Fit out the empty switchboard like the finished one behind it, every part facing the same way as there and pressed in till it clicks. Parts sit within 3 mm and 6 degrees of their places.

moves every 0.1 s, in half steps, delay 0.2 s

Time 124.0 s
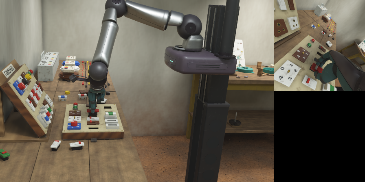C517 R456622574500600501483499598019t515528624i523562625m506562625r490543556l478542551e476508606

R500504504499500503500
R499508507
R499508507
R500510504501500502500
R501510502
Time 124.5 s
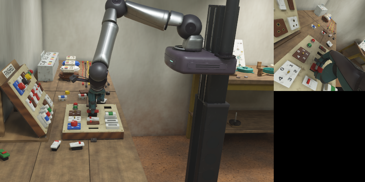C517 R455623575499600501483499598019t515528624i523562625m506562625r490543556l478542551e475508607

R503510501
R501510502
R501510502
R501512502
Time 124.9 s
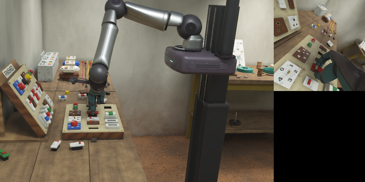C517 R455625575499600501483499598019t515528624i523562625m506562625r490543556l478542551e475510606

R503510501
hold
hold
R501498502
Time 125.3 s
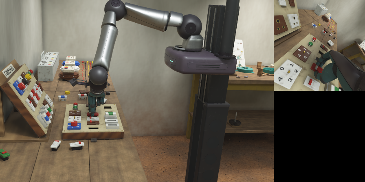C517 R455627575499600501483499599019t515528624i523562625m506562625r490543556l478542551e475511605

Re499506507
hold
hold
hold
Rt501513496i500494498m500494498
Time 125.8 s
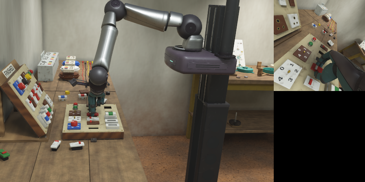C517 R455627575499600501483499598019t515528624i523562625m506562625r490543556l478542551e475512606

R501498502t500505499i500498499m500498499
R501496502t500499500i500501500m500501500
R501492502t500497500i499503500m500503500
R503472501t500496500i499504500m500504500
